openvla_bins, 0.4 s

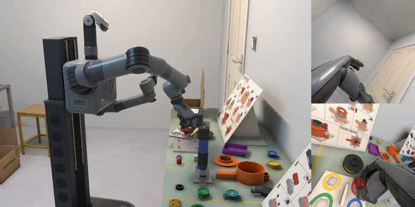R 155 124 1531, -4 91 41, 72 32 -62, 31, tips 17 22 123, 26 69 125, 6 70 125, -14 42 57. L 66 -200 1939, 86 -16 48, 49 52 -70, 96, tips 17 13 122, 29 -106 123, 6 -107 125, -18 -107 121. Base. Camera 582, 0 -96 -27

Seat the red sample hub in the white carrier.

128 133 132 123 122 131 44 128 128 128 128 128 128 128 128 128 128 128 128 128 128 128 128 128 128 255 128 128 128 128 128 128 128 128 128 128 128 128 128 128 128
